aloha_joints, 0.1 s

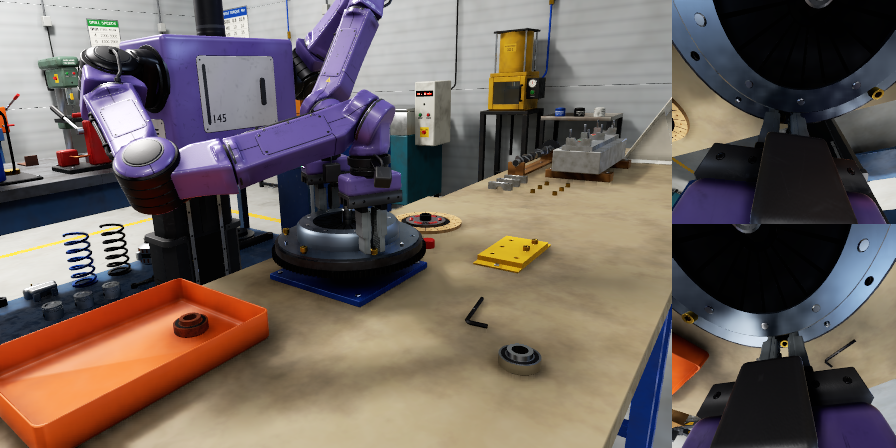R joints 58 20 116 91 -75 -128 -45, 501 -46 93, 1 1 -100, 49 87 1, 16. L joints 135 6 41 132 -58 -39 74, 306 61 93, -1 0 -100, -49 -87 0, 16. Torso joints 787. Base. Camera 982 -680 361, -64 72 -28, 76 65 -5
[2.359, 0.109, 0.716, 2.300, -1.008, -0.689, 1.284, 0.17, 1.004, 0.351, 2.032, 1.593, -1.314, -2.236, -0.780, 0.17, 0.787, 0.000, 0.000, 0.000]

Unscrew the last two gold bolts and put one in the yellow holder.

[2.406, 0.090, 0.712, 2.396, -1.089, -0.626, 1.381, 0.16, 1.017, 0.324, 2.066, 1.481, -1.337, -2.227, -0.879, 0.16, 0.788, 0.000, 0.000, -0.001]
